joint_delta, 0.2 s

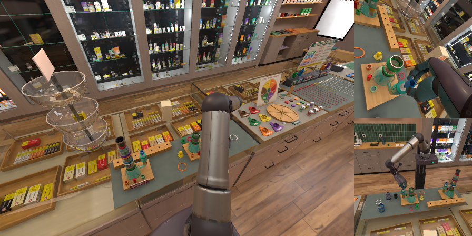R joints 33 57 -27 66 -118 -78 62, 535 -334 213, 0 2 -100, 71 71 1, 14, tips 15 32 125, 24 61 126, 7 61 125, -10 43 56, -22 42 51. Torso joints 932. Base. Camera 20 117 865, 68 -31 -67, -41 -91 0

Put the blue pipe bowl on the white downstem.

R501507502500503504495486t501512497i499494498m500495498r500500500l501500500 B500500500
